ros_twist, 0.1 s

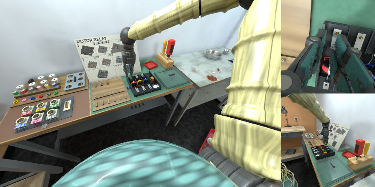R 695 -60 84, 0 8 -100, 2 -100 -8, 18. Camera 127 -18 482, 66 -15 -74, -22 -98 0

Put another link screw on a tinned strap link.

twist: {linear: {x: -0.067, y: 0.061, z: 0.001}, angular: {x: -0.02, y: 0.00, z: -0.64}}
gripper: {position: 0.019}
